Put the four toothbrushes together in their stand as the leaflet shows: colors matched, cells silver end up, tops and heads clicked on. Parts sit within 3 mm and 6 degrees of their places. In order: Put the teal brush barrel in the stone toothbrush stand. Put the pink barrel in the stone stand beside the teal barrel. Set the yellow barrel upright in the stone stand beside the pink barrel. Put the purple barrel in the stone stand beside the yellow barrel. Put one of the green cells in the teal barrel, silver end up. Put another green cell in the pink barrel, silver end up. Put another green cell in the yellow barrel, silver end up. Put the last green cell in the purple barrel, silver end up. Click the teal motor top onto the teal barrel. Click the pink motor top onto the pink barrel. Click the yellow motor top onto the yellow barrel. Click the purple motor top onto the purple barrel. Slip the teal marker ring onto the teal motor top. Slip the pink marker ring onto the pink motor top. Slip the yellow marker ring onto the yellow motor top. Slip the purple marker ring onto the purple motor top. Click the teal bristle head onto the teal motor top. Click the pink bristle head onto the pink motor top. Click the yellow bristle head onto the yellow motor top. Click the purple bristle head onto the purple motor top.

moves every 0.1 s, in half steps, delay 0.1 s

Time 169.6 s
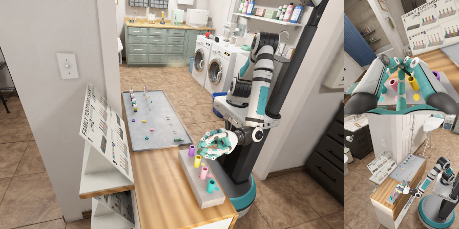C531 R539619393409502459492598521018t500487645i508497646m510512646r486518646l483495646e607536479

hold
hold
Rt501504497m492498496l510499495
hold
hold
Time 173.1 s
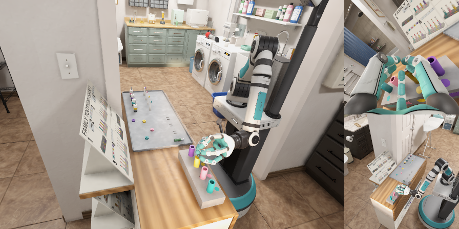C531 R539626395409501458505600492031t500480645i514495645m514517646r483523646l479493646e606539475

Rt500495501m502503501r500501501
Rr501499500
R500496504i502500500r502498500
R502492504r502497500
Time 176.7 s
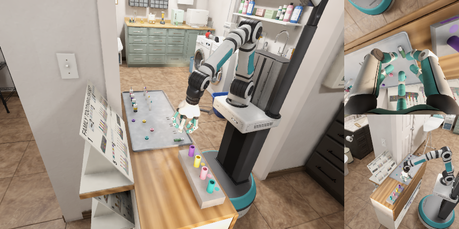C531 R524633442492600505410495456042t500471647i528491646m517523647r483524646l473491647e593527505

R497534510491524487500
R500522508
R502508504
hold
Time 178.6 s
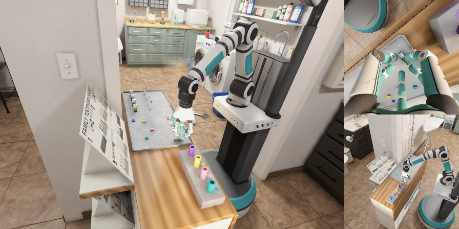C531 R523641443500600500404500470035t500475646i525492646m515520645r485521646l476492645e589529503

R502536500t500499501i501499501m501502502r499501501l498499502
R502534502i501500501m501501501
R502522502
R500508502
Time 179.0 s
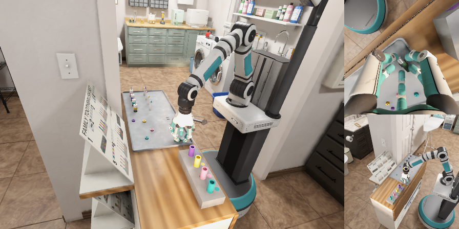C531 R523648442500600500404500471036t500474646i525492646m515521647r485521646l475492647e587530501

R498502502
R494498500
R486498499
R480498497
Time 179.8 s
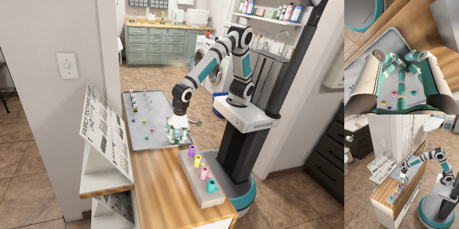C531 R516649440500600500404500471036t500474647i526492647m515521647r485522646l475492647e582533498

R484498497
R492498500
R502498504
R508500504
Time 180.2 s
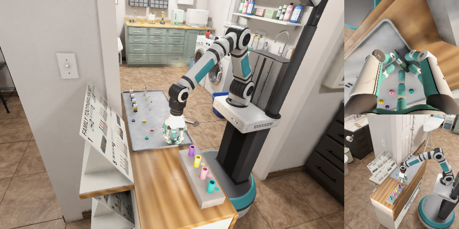C531 R514649439500600500404500471036t500474647i526492647m515521647r485522646l475492647e580534497

R510500503
R508500506
R506500504
hold
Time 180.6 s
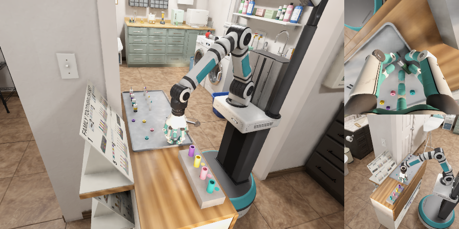C531 R515650440500600500404500471036t500474647i526492647m515521647r485522646l475492647e581534498

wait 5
R500500504t500504500i496501500m498497500r502498500l504501500
R500504504t500505500i495501500m497496500r502496500l505502500
R502504502t500505500i495502500m497496500r503496500l505502500
R502502502t500505500i495502500m497496500r503496500l505502500
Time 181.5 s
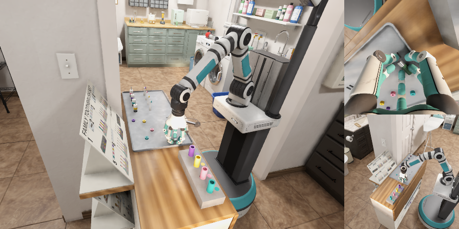C531 R516650440500600500404500471032t500477647i523492647m514520647r485520646l477492647e581534497

Rt500505500i495502500m500501500r500501500l505502500
Rt500501500i495502500l505502500
Ri494502500l506502500
Rt500498500i494502500l506502500
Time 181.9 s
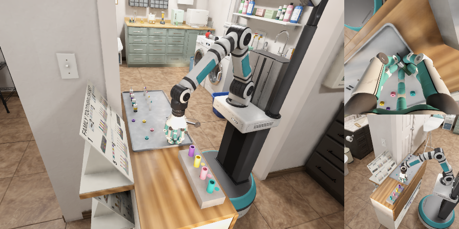C531 R516650440500600500404500471028t500481647i518494647m514518647r485519647l483495647e581534497

Rt500499500i494502500l505502500
Ri496501500l501500500
Rt500504498i495501497m497495498r503496498l505501497
Rt500508497i491503494m494491496r506492496l510503494
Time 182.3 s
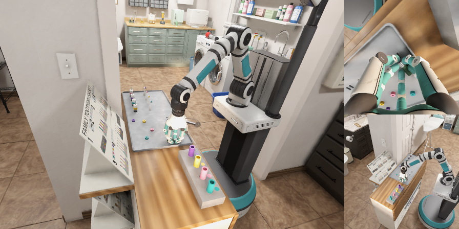C531 R516650440500600500404500471030t500480647i513496648m514519647r485520647l486496648e581534497

Rt500507497i491503494m494492496r506492496
hold
Ri490501494m495497497r505498498l509501495
R500500502m495498498
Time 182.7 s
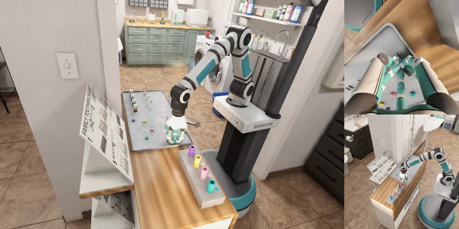C531 R516650440500600500404500471019t500484645i512498646m512514645r487514645l487497646e581534497

Ri490500495l510500495
Rm495499498
Ri491499495r505500499l510499495
Ri490499495
hold
R502498502
R502496502
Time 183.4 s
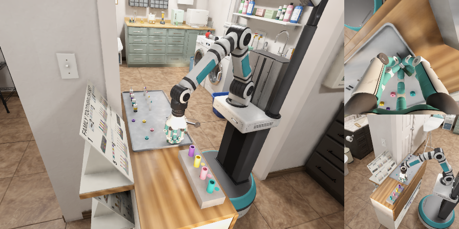C531 R516650440500600500404500471019t500484645i512497646m512514645r487515645l487497646e581534497

R500488502
R500476502m494500498r506500498l511498494
R502472502i490498494
R502482504i490498495l511497495
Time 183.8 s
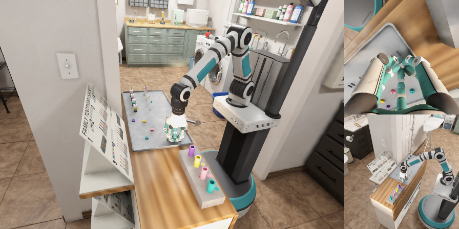C531 R516647440500600500404500471019t500484645i513497646m512514645r488515645l487497646e582533498

R500490502
Ri490498495m494500499
Rr505501499
Ri489498495l511498494
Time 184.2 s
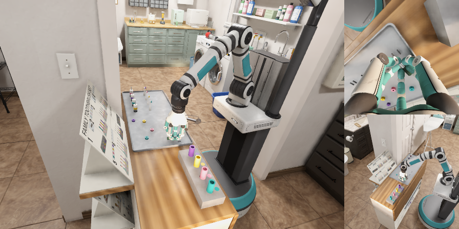C531 R515646440500600500404500471019t500484645i513497646m512514645r488515645l488496646e582533499

hold
Ri496503498m496496497r504496498l504504497
Ri497503498
Rr504496497
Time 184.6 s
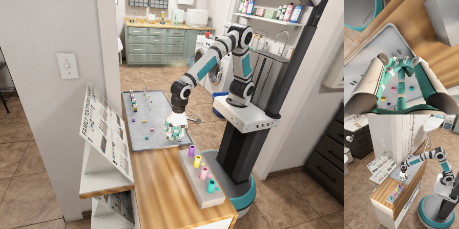C531 R516646440500600500404500471017t500486644i508498644m512513645r488514645l492498644e582533499

hold
hold
hold
Rt500497501i501499500m499502500r501502500l499499500
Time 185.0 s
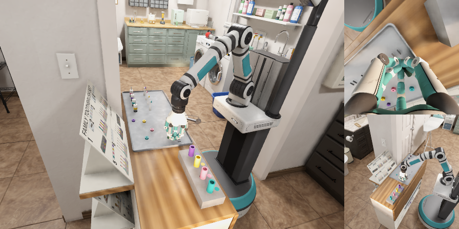C531 R516646440500600500404500471016t500487644i508498644m512513644r488513644l493498643e582533499

Rr501502500
Rt500498501r501502501l499499501
Rt500501500i498500500m497499499r502499500l502500500
Rt500503499i496501498m496496498r504497498l504501498
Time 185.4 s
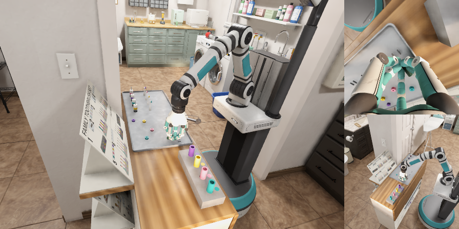C531 R516646440500600500404500471020t500484645i508497644m512515645r488515645l492498644e582533499

hold
hold
Rt500499500i500499500m497500499r502500499l500499500
Rt500498501i502499501m498502500r500502501l498499501
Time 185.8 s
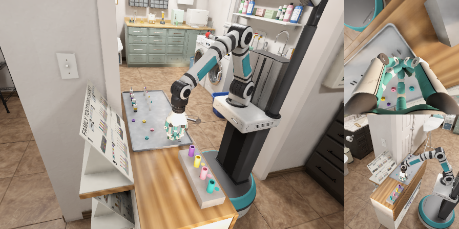C531 R516646440500600500404500471017t500486644i507498643m512512644r488514644l493499643e582533499

hold
Rt500502500i498500499m496499499r503498499l503500499
Rt500503499i496501498m496497498r504496498l504501498
Rt500503498r504496497
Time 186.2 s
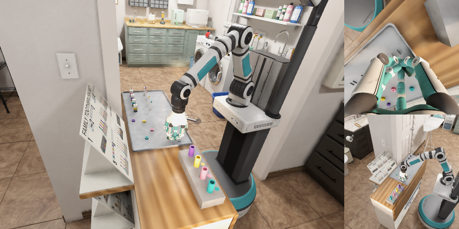C531 R516646440500600500404500471019t500485645i508498644m511513645r487515645l493498644e582533499

Rt500501499i498500499m497498498r504498498l502500499
Rt500498500i502499501m499502500r501502500l498499501
Rt500498501
Rl499499501
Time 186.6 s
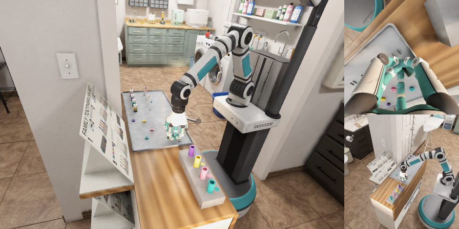C531 R516646440500600500404500471018t500485645i508498644m512513645r488514644l492498644e582533499

Rt500503499i496501498m496497498r504498498l504500498
Rt500503499i497501498r503498498l504501498
R502498504t500502499m497497498l503501498
Ri499500499m497499498r503499499l502500499
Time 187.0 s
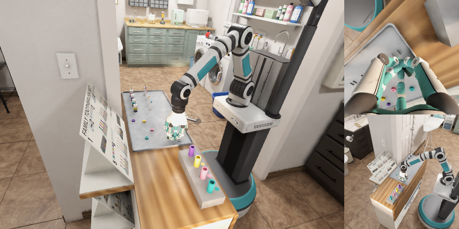C531 R516646440500600500404500471017t500486645i507498643m512513645r488514644l493498643e582533499

Rt500498501i502499501m499502500r501502501l499499501
Rt500499500i500499500m498500499r502500500l500499500
Rt500501500i499500500m497499499r503499499l501500499
Rt500501499
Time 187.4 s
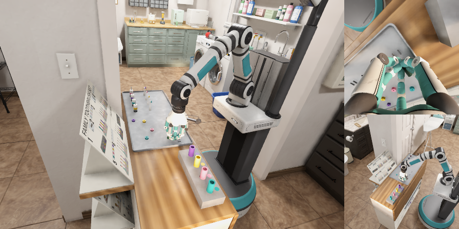C531 R516646440500600500404500471019t500485645i508498643m512514644r488515645l493498644e583533499

Rl501500499
hold
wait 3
Rr502499499
hold
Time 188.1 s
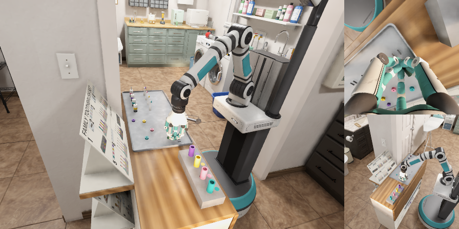C531 R516646440500600500404500471018t500485644i508498643m512513644r488514645l493498643e583533499

hold
hold
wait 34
R498498502
R494498502
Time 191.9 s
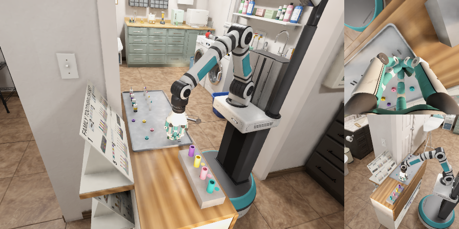C531 R515646440500600500404500471018t500485644i508498643m512513644r488514645l493498643e582533499

R486500505
R480502507
R480506505
R484508503
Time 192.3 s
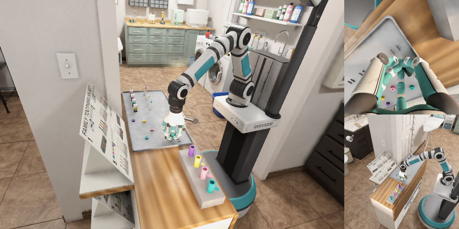C531 R512646440500600500404500471018t500485644i508498643m512513644r488514645l493498643e581534498

R492508502
R498504504500500502500
hold
R502500502
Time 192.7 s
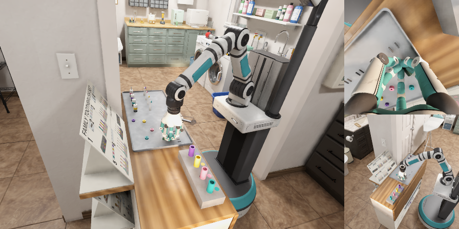C531 R510648441500600500404500471018t500485644i508498643m512513644r488514645l493498643e579535497

hold
hold
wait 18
R500502502t500499500i500499500m498500499r502500499l500499500
R502504502t500495501i508497501m501504500r500503500l492497502
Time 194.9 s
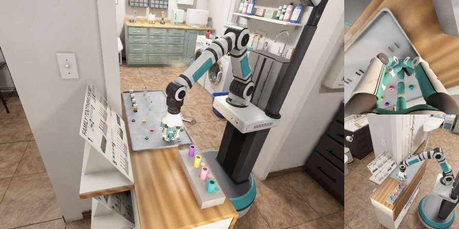C531 R510648441499600500404499471018t500485644i507498643m512513644r488514645l493498643e579535497

R502506502t500489502i516494503m504508502r497508502l483494504
Rt500487502i519493503m505510502r495509502l481493503
R500496502
R500492504i508497501l492497501
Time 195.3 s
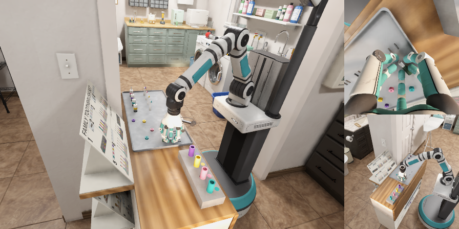C531 R510649440500600500404500471039t500472646i524492646m516522646r484522646l476492646e579535497

R500492504
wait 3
R502498502
hold
hold
R498502500
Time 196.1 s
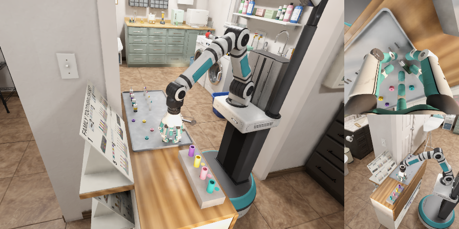C531 R510648441499600500404499471042t500471647i527491646m517524646r483524647l473491647e579535497

R496506498500502500500
R498508500
R500508502
hold
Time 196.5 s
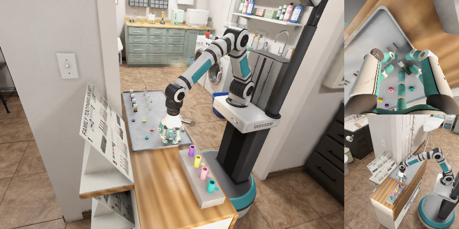C531 R510650440500600500404500472042t500471647i527491646m517524646r483524647l473491647e578536496

hold
hold
R500500502t500503500i497501500m499498500r502497500l503501500
R500502502t500505500i496502500m498496500r503496500l505502500
hold
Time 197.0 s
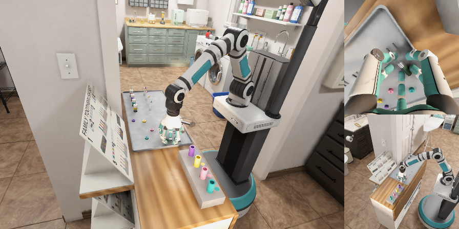C531 R510650440500600500404500472040t500472647i526491646m516523646r483523647l473491647e578536496

R502504502t500505500i496502500m498496500r503496500l505502500
Rt500505500i496501500m497496500r503496500l505502500
Ri496501500r503496500l505501500
Rt500505500i496501500m499500500r501500500l505501500
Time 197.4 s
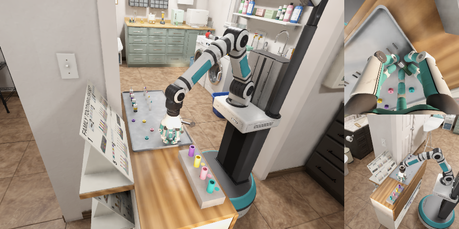C531 R510650440499600500404499472029t500478646i522493646m514519647r486518647l479493647e578536496

Rt500505500i496501500m500501500r500501500l505502500
Rt500499500i496501500l505502500
Rt500498500i495501500l505502500
Ri495502500l505502500
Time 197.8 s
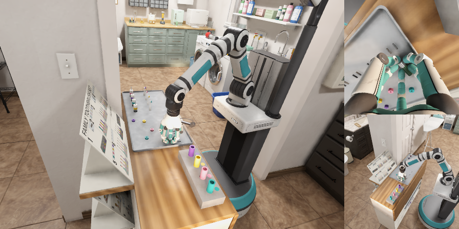C531 R510650440499600500404499472027t500481646i517494646m514519647r486518647l485495647e578536496

Ri496502500l505502500
Ri498501500l499500500
Rt500503498i496501497m496496498r503496498l504501497
Rl504501497
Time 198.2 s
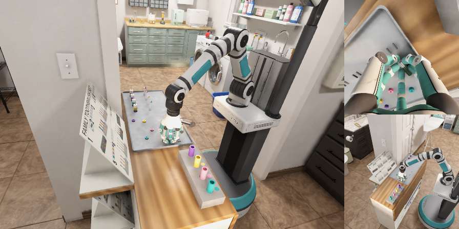C531 R510650440499600500404500472029t500479647i514495647m515519647r486519647l487496647e578536496

Rt500503499
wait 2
R502500504
R502494504
R500482504r503499499
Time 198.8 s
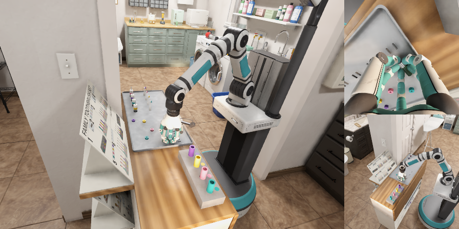C531 R510651440499600500404499472024t500482646i514496646m514517646r487516646l488496646e578536496

R500470502
R502474502
R502486502
hold
